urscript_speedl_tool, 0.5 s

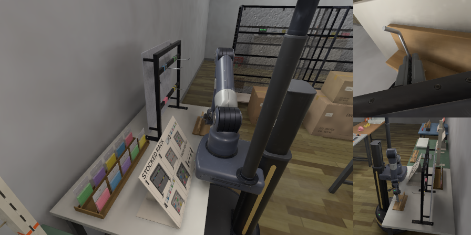R 234 702 1092, -11 68 73, -19 70 -68, 4. Base. Camera 749, 1 53 85, 100 -1 0

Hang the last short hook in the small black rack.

speedl(in_tool([-0.034, -0.075, -0.076, 0.03, 0.02, 0.02]), a=5)
rq_move(255)
set_base([0.000, 0.000, 0.000])
